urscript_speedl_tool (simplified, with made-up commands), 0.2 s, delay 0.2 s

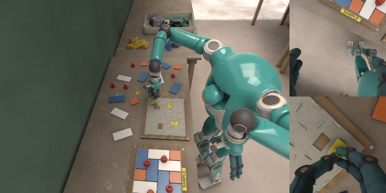R 15 922 877, -3 100 -7, -63 4 77, 0, tips 0 -6 145, 12 5 147, -12 4 146. L 265 710 347, 0 100 0, -29 0 96, 126, tips 0 75 145, 12 -74 147, -12 -74 147. Base. Camera 995, -4 72 69, 100 5 0

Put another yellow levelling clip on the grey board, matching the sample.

right: speedl(in_tool([0.010, -0.036, 0.002, 0.00, 0.01, 0.01]), a=5)
right: rq_move(255)
right: set_thumb([0.000, 0.000, 0.000])
right: set_index([0.000, 0.000, 0.000])
right: set_middle([0.000, 0.000, 0.000])
left: speedl(in_tool([0.000, 0.000, 0.000, 0.00, 0.00, 0.00]), a=5)
left: rq_move(0)
left: set_thumb([0.000, 0.000, 0.000])
left: set_index([0.000, 0.000, 0.000])
left: set_middle([0.000, 0.000, 0.000])
set_base([0.000, 0.000, 0.00])
